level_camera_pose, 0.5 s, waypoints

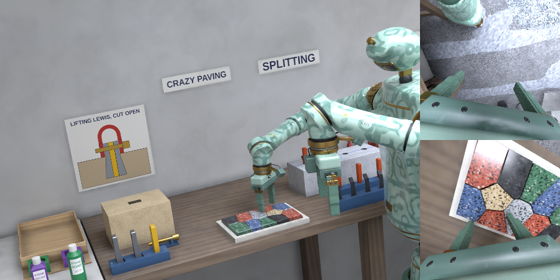R 103 763 1951, 0 100 0, -55 0 -84, 71. L 210 501 1254, 0 100 0, 2 0 -100, 110. Base. Camera 1608, -3 25 97, 99 14 0
R526691738500600500445500416071 L552625563500600500502500400110 B500500500

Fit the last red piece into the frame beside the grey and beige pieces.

R524674734500600500445500416110 L553625563
